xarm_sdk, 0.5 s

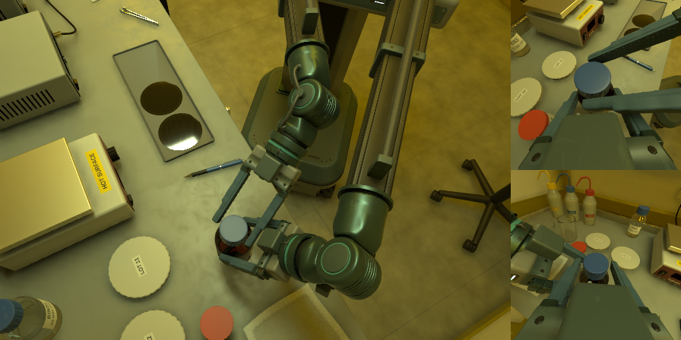R 823 -41 138, 82 -30 -49, -34 -94 0, 57. L 829 -34 86, -16 -69 -71, -97 23 0, 67. Camera 1004 25 743, -43 -9 -90, -28 96 4
right.set_servo_cartesian([823.4, -40.5, 138.2, -179.6, -60.7, -20.5])
right.set_gripper_position(604)
left.set_servo_cartesian([829.0, -34.4, 85.9, 179.6, -45.0, -102.8])
left.set_gripper_position(713)

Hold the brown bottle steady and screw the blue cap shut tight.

right.set_servo_cartesian([823.0, -42.6, 139.0, -179.6, -60.5, 6.6])
left.set_servo_cartesian([829.0, -34.4, 86.6, 179.7, -44.8, -102.8])
left.set_gripper_position(609)
